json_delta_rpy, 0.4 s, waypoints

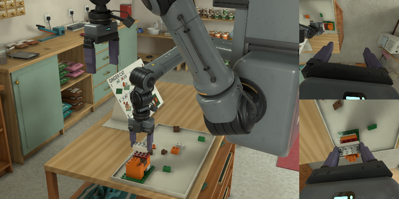R 480 -35 120, 0 0 -100, -99 -15 0, 62. L 440 230 533, 0 0 -100, 0 100 0, 94. Base. Camera -202 997 831, 49 -78 -38, -85 -53 0

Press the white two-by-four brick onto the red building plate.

{"right": {"position": {"x": -0.2, "y": -0.4, "z": -6.9}, "grip": 0.56}, "left": {"position": {"x": 0.2, "y": 0.0, "z": 0.0}}}
